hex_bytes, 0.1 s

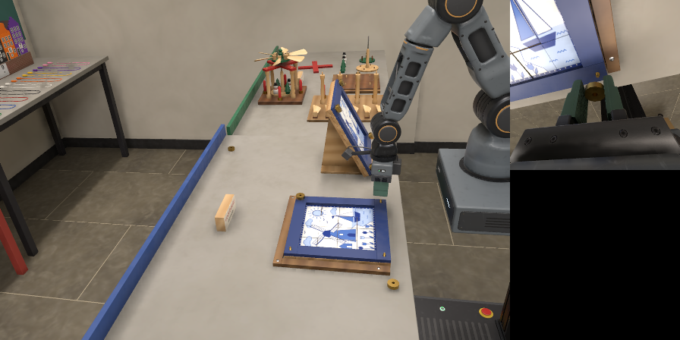R 296 698 1054, -1 100 0, 30 0 95, 25. Base. Camera 775, -4 50 87, 100 9 0

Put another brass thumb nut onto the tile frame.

7F8810840800800800FC3800800800
